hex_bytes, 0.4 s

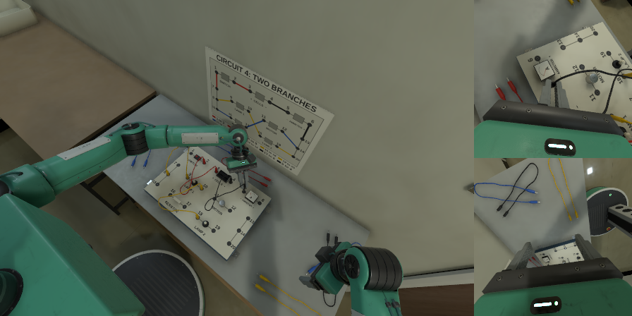R 249 644 77, -12 99 13, -73 0 -68, 90. L 79 822 393, 17 80 -58, -96 0 -28, 9. Base. Camera 898, 5 84 53, 100 -6 0

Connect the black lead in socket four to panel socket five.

8008008008008008002DA8027F787C800800800FFF800800800
